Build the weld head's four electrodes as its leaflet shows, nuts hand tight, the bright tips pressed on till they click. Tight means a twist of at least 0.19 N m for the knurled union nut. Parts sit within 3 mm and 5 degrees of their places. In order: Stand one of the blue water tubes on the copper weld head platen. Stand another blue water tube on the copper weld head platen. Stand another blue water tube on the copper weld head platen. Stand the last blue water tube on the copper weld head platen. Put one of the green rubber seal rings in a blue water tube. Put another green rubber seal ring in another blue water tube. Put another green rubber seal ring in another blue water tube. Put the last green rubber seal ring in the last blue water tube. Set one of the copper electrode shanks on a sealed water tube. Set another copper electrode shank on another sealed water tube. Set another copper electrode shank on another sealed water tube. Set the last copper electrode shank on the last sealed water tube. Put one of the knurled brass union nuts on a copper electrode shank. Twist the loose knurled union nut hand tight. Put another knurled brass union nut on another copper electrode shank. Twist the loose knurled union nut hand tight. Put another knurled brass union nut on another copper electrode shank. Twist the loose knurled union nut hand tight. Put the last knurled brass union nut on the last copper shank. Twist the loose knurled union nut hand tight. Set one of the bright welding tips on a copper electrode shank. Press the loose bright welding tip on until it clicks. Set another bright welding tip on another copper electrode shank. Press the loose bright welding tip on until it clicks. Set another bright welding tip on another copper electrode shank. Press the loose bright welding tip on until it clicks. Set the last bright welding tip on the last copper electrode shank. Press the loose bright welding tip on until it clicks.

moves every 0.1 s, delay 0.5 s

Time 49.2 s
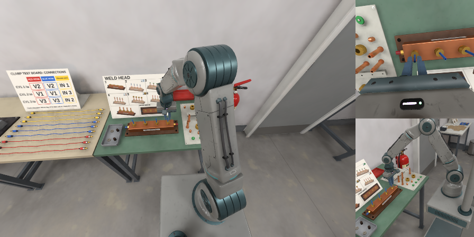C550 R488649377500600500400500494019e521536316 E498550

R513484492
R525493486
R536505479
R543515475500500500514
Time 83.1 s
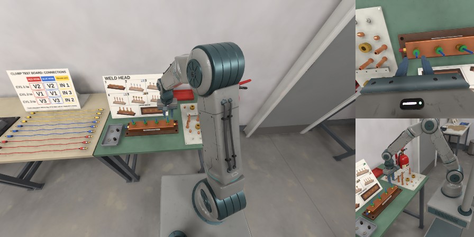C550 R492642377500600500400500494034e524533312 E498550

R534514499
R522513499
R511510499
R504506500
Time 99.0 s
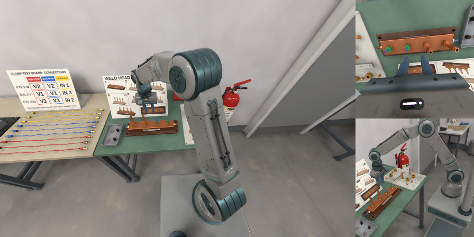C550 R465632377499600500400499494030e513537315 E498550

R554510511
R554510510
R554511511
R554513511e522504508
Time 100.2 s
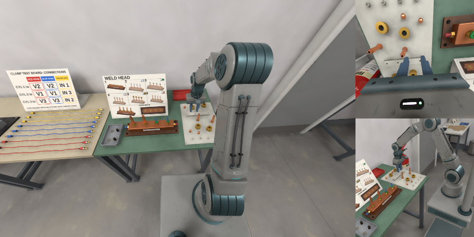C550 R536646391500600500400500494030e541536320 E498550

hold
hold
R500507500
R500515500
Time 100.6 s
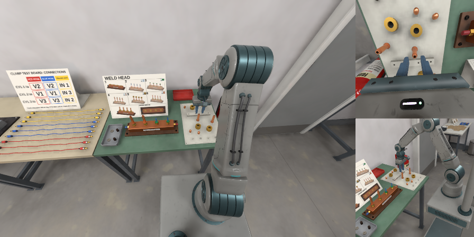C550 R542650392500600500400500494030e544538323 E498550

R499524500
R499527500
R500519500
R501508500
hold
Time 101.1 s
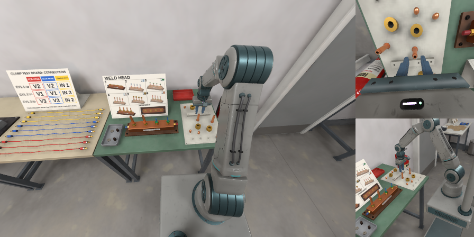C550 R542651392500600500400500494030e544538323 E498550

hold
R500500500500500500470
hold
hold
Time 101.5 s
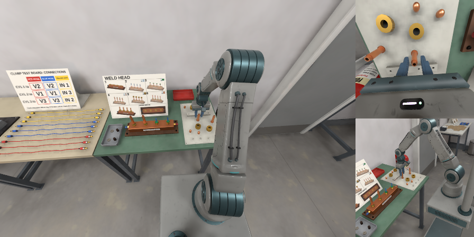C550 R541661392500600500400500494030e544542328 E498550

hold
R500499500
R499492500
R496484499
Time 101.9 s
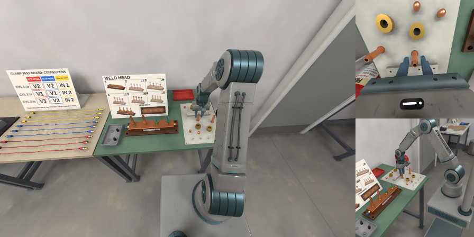C550 R542661392500600500400500494026e544542328 E498550

R485477496
R472473493
R461473490
R454474489
R452476489
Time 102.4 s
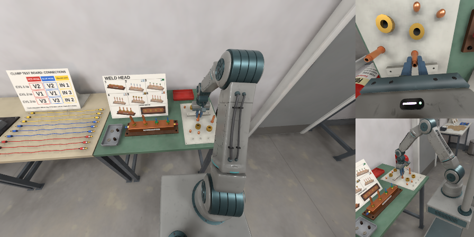C550 R541660392500600500400500494014e544542328 E498550

R451477489
R451478489
R450479488
R449481488
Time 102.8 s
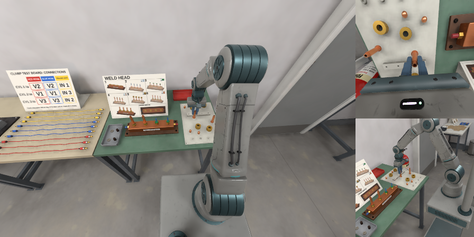C550 R528648389500600500400500494014e537535319 E498550

R449483488
R449485488
R449487488
R452492489
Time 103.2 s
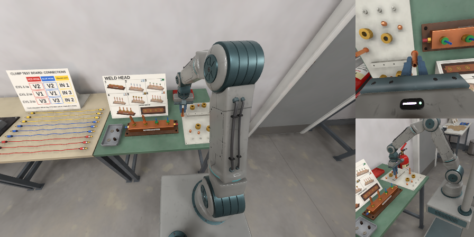C550 R510640385500600501400500494014e532533314 E498550

R458498490
R472504493
R486508497
R496506499
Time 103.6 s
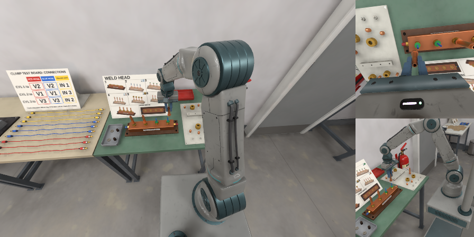C550 R488632380500600500400500494014e525532311 E498550

hold
hold
R500499500
R500500500
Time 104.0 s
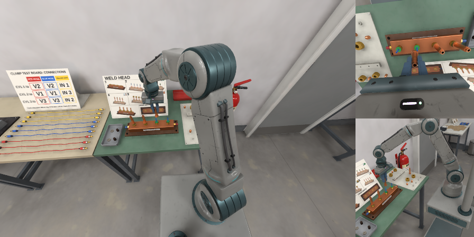C550 R471631376500600500400500494014e518534312 E498550

R500504500
R500508501
R500509501
R500509500
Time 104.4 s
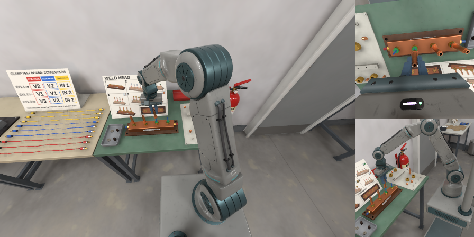C550 R469633376500600500400500494014e517535313 E498550

R500515500
R500520500
R500519500
R501512500
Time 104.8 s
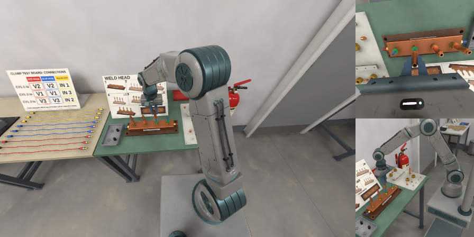C550 R469635376500600500400500494014e517535313 E498550

R501506500
hold
R500501500
hold
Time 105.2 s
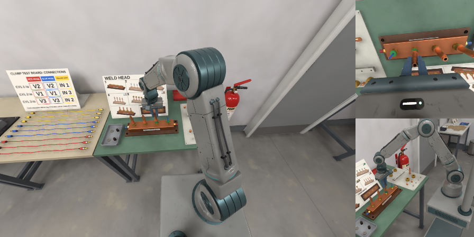C550 R469642376500600500400500494014e515537316 E498550

hold
hold
R500500500500500500516
hold
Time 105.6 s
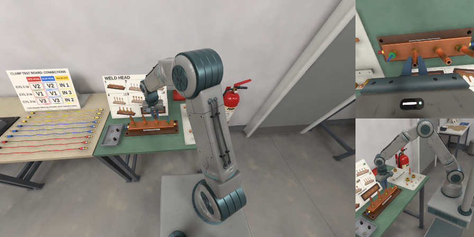C550 R469644376500600500400500494014e515538317 E498550

hold
hold
R500495500
R500488500
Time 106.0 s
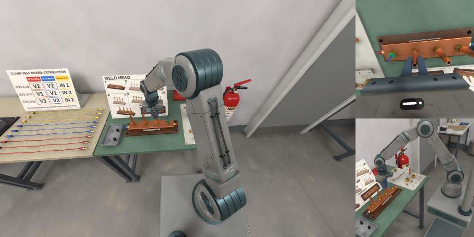C550 R469645376500600500400500494018e514538317 E498550

R501479500
R503472500
R512473501
R527482503
R541492506
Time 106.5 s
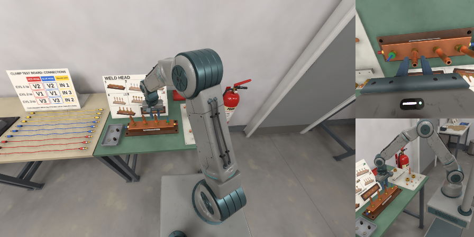C550 R469644376500600500400500494030e515538317 E498550

R549498507
R552501507
R553504506
R553505507
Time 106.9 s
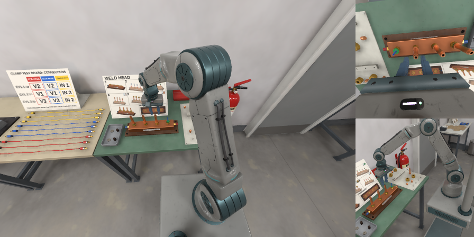C550 R471634376500600500400500494030e518535313 E498550

R554506507
R553507507
R553508507
R553509507
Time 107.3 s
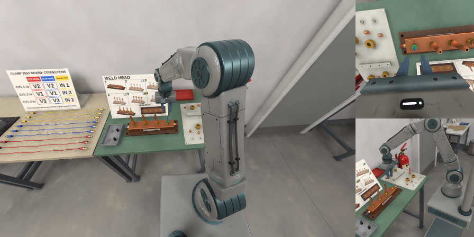C550 R491632379499600500400500494030e526531310 E498550

R552509507
R552510507
R552511507
R552512507
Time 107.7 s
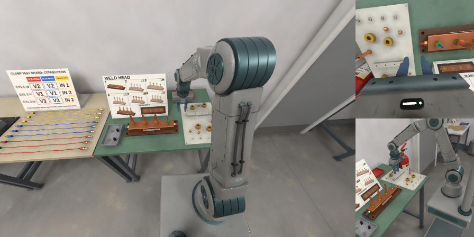C550 R513635381499600500400499494030e533530309 E498550

R551513507
R548515506
R543517505
R532516504
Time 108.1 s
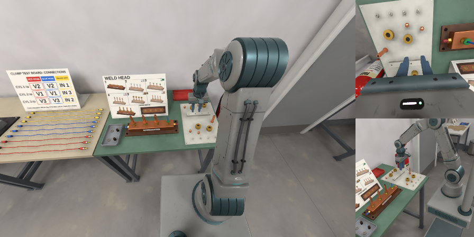C550 R536639384500600500400500494030e540531311 E498550

R519513503
R509508501
R503504500
hold
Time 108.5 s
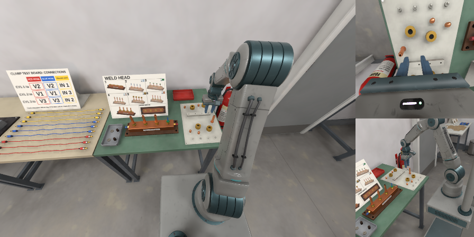C550 R558644387500600500400500494030e548534316 E498550

hold
hold
R500507500
R500515500
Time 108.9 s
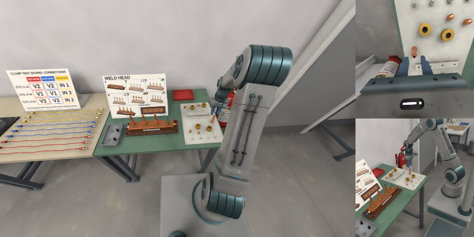C550 R568650388500600500400500494030e553537320 E498550

R500523500
R500526500
R500519500
R500508500
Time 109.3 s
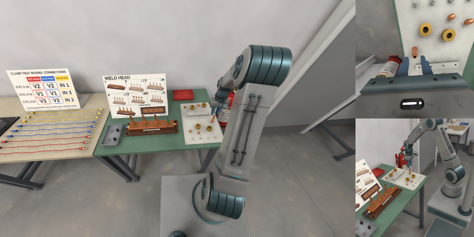C550 R567650388500600500400500494030e552537321 E498550

R500501500
hold
R500500500500500500470
hold
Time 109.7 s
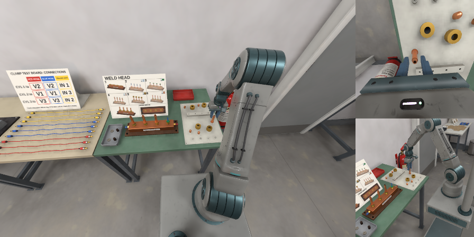C550 R567659388500600500400500494030e553541325 E498550

hold
R500500500
R500499500
R500493500
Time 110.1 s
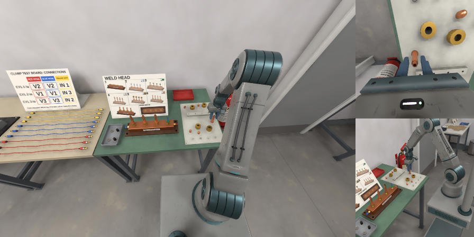C550 R567661388500600500400500494030e554542326 E498550

R497486500
R487480498
R474476496
R463476494
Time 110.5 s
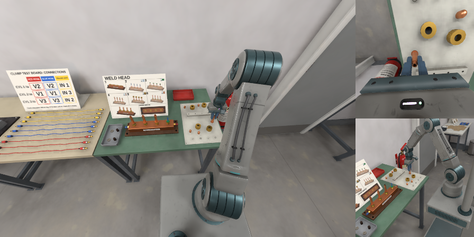C550 R567661388500600500400500494014e554542326 E498550

R456477493
R453479493
R453480493
R452482493
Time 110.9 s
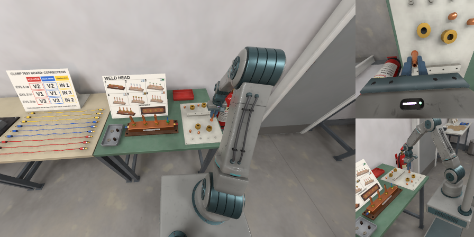C550 R564655388500600500400500494014e552539323 E498550

R452483493
R451483493
R451484493
R451485493
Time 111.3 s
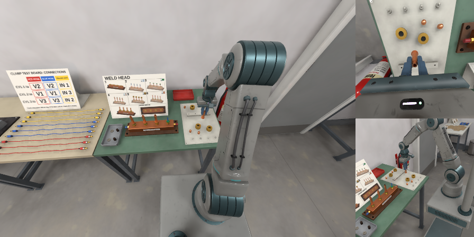C550 R543644385500600501400500494014e542533314 E498550

R451486493
R451487493
R451490493
R455493493
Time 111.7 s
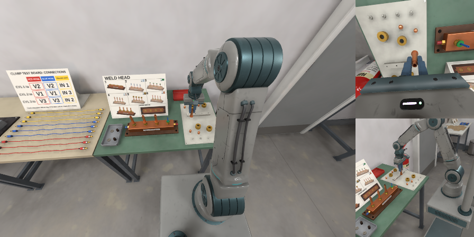C550 R524638382500600500400500494014e537531310 E498550

R462497494
R474501496
R485505498
R494504499
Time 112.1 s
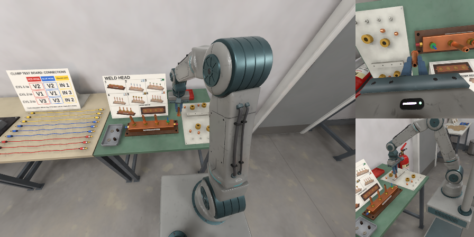C550 R500632379500600500400500494014e529530308 E498550

hold
hold
hold
R500504501
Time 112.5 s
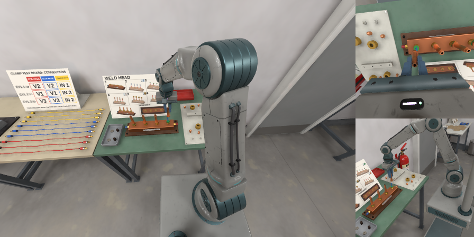C550 R488632377500600500400500494014e524531309 E498550

R500508501
R500510500
R500510499
R501515500
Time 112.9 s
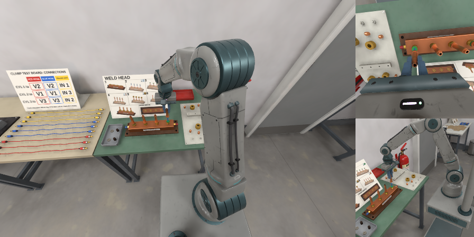C550 R488633377500600500400500494014e524531309 E498550

R501520500
R500518500
R500512500
R500507500
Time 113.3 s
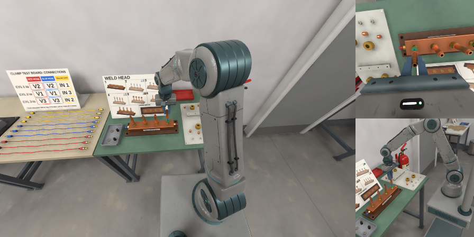C550 R488636377500600500400500494014e524532310 E498550

hold
hold
hold
R500500500
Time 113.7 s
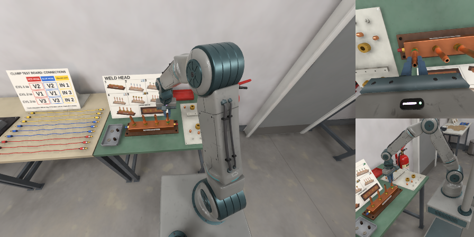C550 R488644377500600500400500494014e522534314 E498550

R500500500500500500516
hold
hold
hold
R500499500
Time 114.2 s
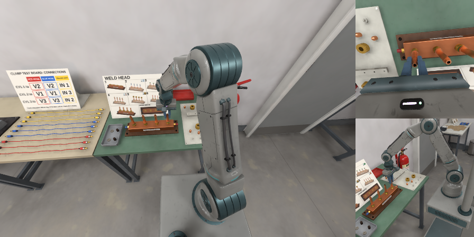C550 R488645377500600500400500494014e522535314 E498550

R500493500
R500485500
R501476500
R503471500
R513478500
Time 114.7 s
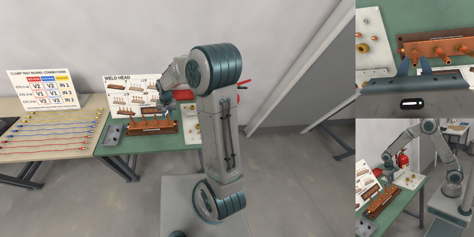C550 R488645377500600500400500494030e522535314 E498550

R526491499
R538504499
R545512499500501500522
R548518499
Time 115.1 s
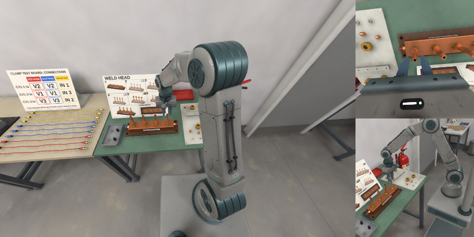C550 R488637377500600500400500494030e523533312 E498550

R548521499
R546524499
R544526499
R543528499
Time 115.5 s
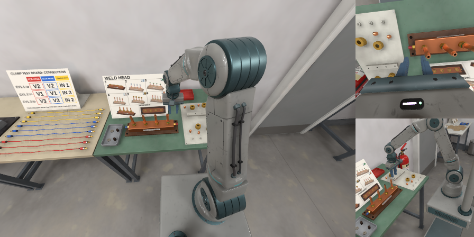C550 R500634377500600500400500494030e528530307 E498550

R541529499
R535529499
R528527500
R517521500e510508514
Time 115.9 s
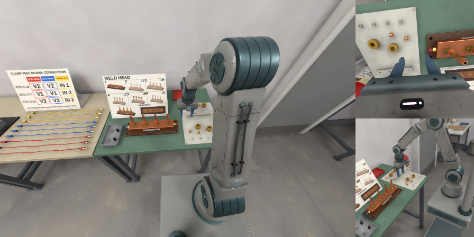C550 R520644376500600500400500495052e534530309 E498550

R508514500
R502507500
hold
hold
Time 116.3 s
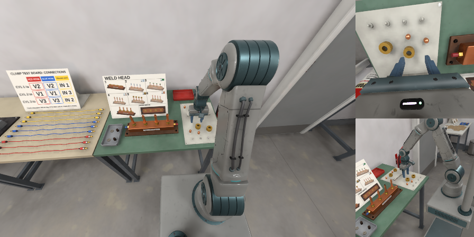C550 R538658376500600500400500495052e540534317 E498550

hold
R500507500
R500514500
R500517500
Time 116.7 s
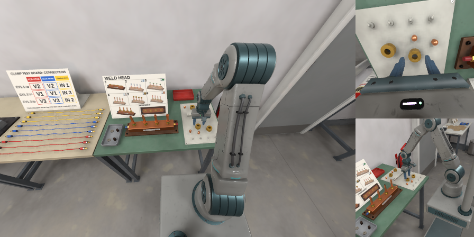C550 R540662376500600500400500495052e542536319 E498550

R500515500
R500510500
R501505500500500500460
R501502500500500500460
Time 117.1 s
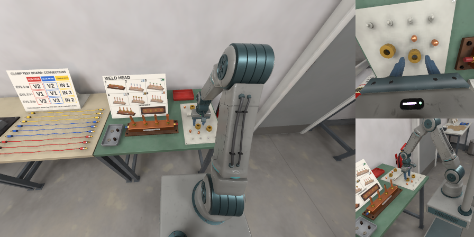C550 R540664376500600500400500495052e542536320 E498550

R500500500501500500460
hold
R500499500
R500493500
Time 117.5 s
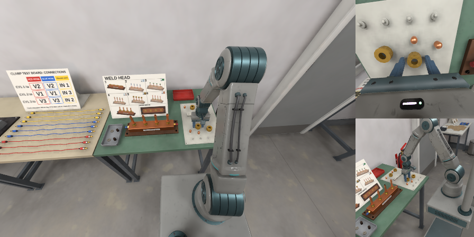C550 R540669376500600500400500495052e542539324 E498550

R499483500500498500500
R493470499500492500500
R485460499499485500500
R475458499499474500500
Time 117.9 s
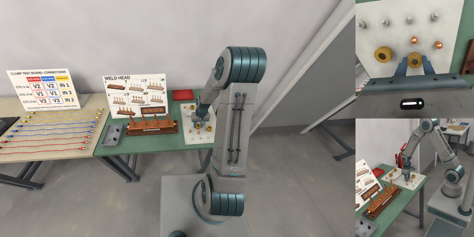C550 R540669376500600501400500495037e542539324 E498550

R467461499500465500500
R461466498500458500500
R456469497500454500500
R454474497500451500500
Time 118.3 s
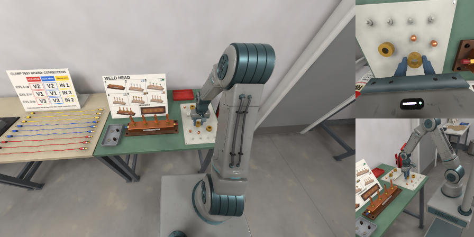C550 R537658376500600501401500483037e541534317 E498550

R452477498500450500500
R451480498499448500500
R451481497499447500500
R450483497500447500500
